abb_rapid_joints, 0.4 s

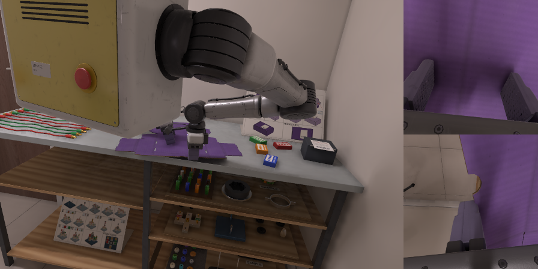R joints 72 27 -108 116 64 -76 -25, 364 -64 30, 0 -1 -100, 86 50 -1, 0. L joints 76 36 -110 101 66 -47 15, 500 117 20, 17 -29 -94, -86 -51 0, 86. Torso joints 488. Base. Camera -369 -392 415, 87 36 -34, 41 -90 10
T_ROB_R: MoveAbsJ [71.9,26.5,-107.5,116.3,63.6,-76.1,-24.6], vmax, fine, tool0;
T_ROB_R: g_MoveTo 0.0;
T_ROB_L: MoveAbsJ [75.7,36.3,-109.6,101.3,66.5,-46.6,14.6], vmax, fine, tool0;
T_ROB_L: g_MoveTo 86.0;
Set_torso [487.9];
Set_base [0.0,0.0,0.0];

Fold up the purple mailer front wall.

T_ROB_R: MoveAbsJ [74.8,25.1,-104.5,114.8,67.9,-77.7,-26.1], vmax, fine, tool0;
T_ROB_R: g_MoveTo 0.3;
T_ROB_L: MoveAbsJ [74.8,36.0,-109.9,100.7,65.7,-45.7,14.5], vmax, fine, tool0;
Set_base [-0.1,0.2,0.0];
